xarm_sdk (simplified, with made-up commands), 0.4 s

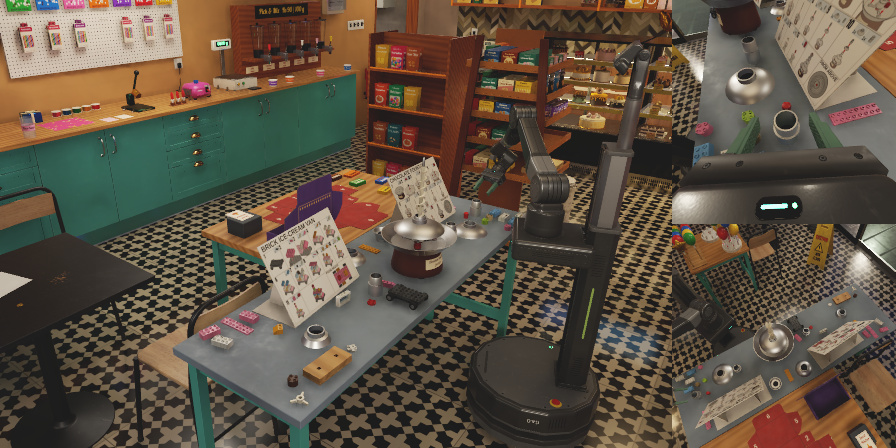R 323 -482 123, 47 67 -57, 82 -57 0, 70. Base. Camera 262 2199 1093, 26 -87 -41, -96 -29 0
arm.set_servo_cartesian([322.6, -481.9, 122.6, 179.8, -55.1, 55.4])
arm.set_gripper_position(544)
base.move(0.0, 0.0, 0.0)

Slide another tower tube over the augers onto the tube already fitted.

arm.set_servo_cartesian([322.8, -485.9, 120.0, 179.8, -55.1, 55.1])
base.move(0.0, 0.1, 0.0)
